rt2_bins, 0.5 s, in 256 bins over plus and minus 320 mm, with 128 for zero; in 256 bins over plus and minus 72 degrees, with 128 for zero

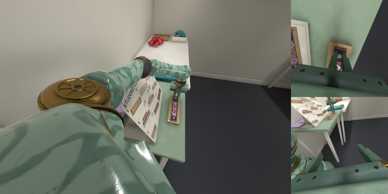R 276 -215 71, 42 81 -42, 89 -45 3, 110. L 569 428 33, 0 0 -100, 70 -71 0, 14. Base. Head 60 45. Camera 108 70 570, 36 62 -70, 87 -50 0

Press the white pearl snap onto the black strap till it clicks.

0 128 128 128 128 128 128 0 128 128 131 128 128 128 255 128 128 128 128 128
